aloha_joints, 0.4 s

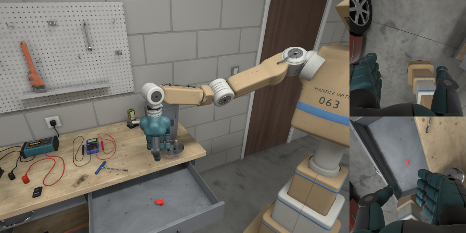R joints 56 38 44 29 -105 118, 653 -486 347, 0 0 -100, -64 -77 0, 52, tips 0 -40 180, 43 37 183, 14 37 183, -14 37 183, -43 37 183. L joints 54 16 65 18 -116 100, 653 241 339, 0 0 -100, 0 -100 0, 156, tips 0 97 180, 43 -93 183, 14 -93 183, -14 -93 183, -43 -93 183. Torso joints 615. Camera 1025 101 871, -56 -69 -46, -77 64 -3
[0.936, 0.272, 1.128, 0.315, -2.026, 1.740, 1.00, 0.000, 0.097, 0.180, 0.043, -0.093, 0.183, 0.014, -0.093, 0.183, -0.014, -0.093, 0.183, -0.043, -0.093, 0.183, 0.983, 0.667, 0.762, 0.508, -1.835, 2.068, 0.33, 0.000, -0.040, 0.180, 0.043, 0.037, 0.183, 0.014, 0.037, 0.183, -0.014, 0.037, 0.183, -0.043, 0.037, 0.183, 0.615]

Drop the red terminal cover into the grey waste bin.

[0.939, 0.272, 1.129, 0.316, -2.030, 1.742, 1.00, 0.000, 0.097, 0.180, 0.043, -0.093, 0.183, 0.014, -0.093, 0.183, -0.014, -0.093, 0.183, -0.043, -0.093, 0.183, 0.987, 0.667, 0.763, 0.507, -1.836, 2.068, 0.33, 0.000, -0.041, 0.180, 0.043, 0.038, 0.183, 0.014, 0.038, 0.183, -0.014, 0.038, 0.183, -0.043, 0.038, 0.183, 0.602]
